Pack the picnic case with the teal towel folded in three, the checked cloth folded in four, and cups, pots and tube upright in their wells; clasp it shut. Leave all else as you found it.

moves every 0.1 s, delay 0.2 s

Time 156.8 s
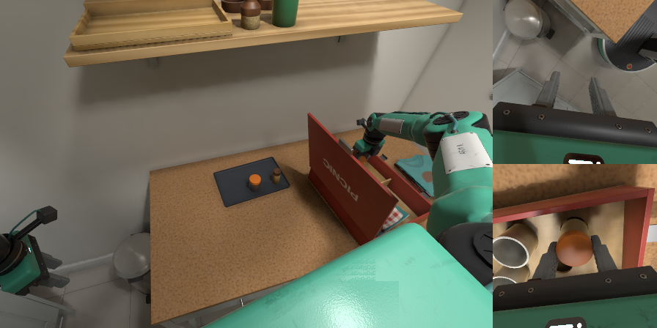C549 R623690416500600500592500540047e611584338 L396642289509599508570500429044e345584202 E476548

R499512498
R499511498
R499506498
hold
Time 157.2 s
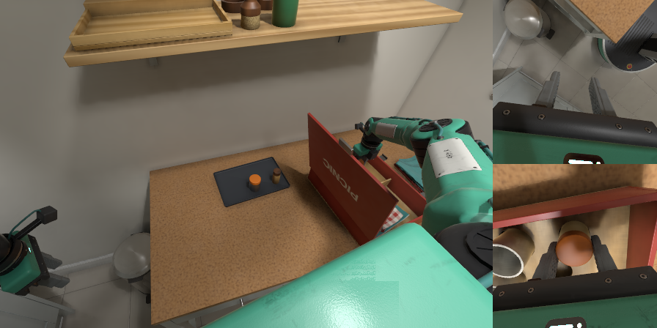C549 R623695416500600500592500540047e607590339 L396642289509599509570500429044e345584202 E476548

hold
hold
R500500499500500500510
R500500499500500500508
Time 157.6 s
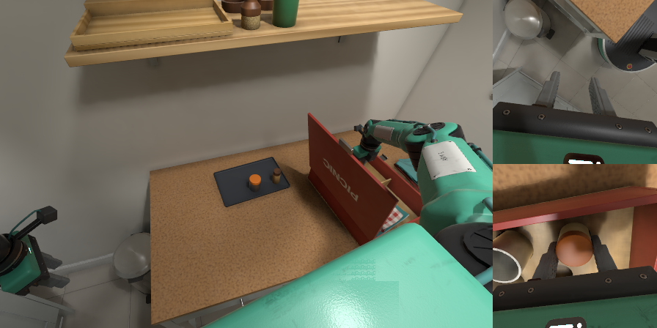C549 R623697416500600500592500540047e606592339 L396642289509599509570500429044e345584203 E476548

hold
hold
hold
hold
hold
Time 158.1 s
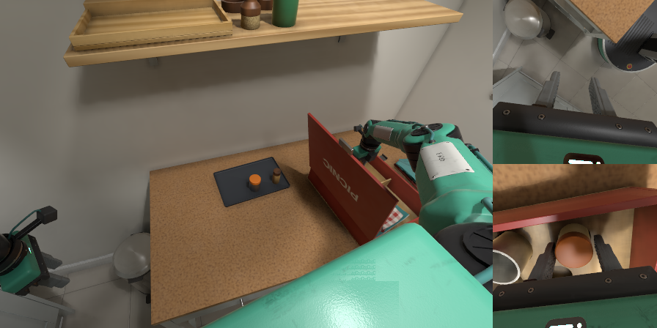C549 R623697416500600500592500540055e605592339 L396642289509599508570500429044e345584202 E476548

hold
R500498498
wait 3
R499496498 L500498499
R499491498e496494502 L500492499e500493502
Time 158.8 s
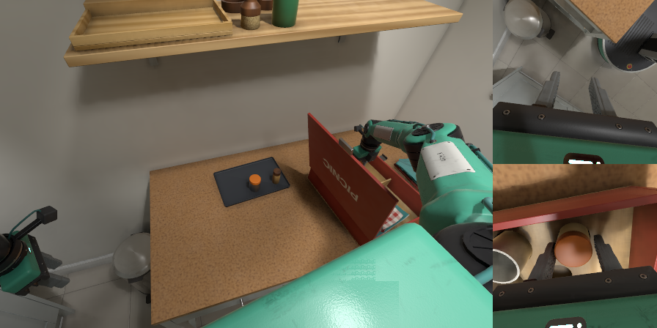C549 R623697416500600500592500540055e605592339 L396642289509599509570500429044e345584203 E476548

R500483498e494486502 L500483499e500484502
R500475498e496479502 L499476498e500478501
R499471497e501474501 L500473498e500477502
R499470498e501474501 L500472498e500477502
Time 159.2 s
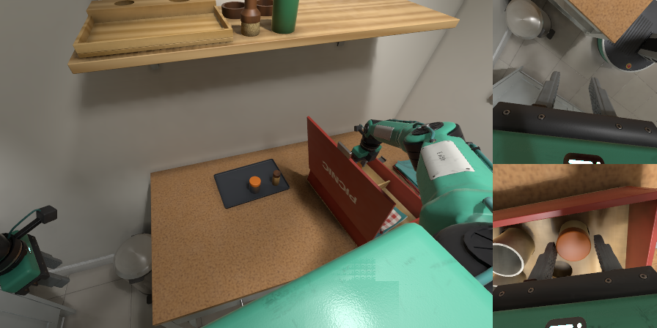C549 R623697416500600500592500540055e605593339 L396642289509599509570500429044e345585202 E476548

R500472498e499476501 L500473499e500477502
R500474498e497479501 L499476499e500478502
R499476499e496480501 L500477499e500478502
R499478499e494483502 L500479499e500479502
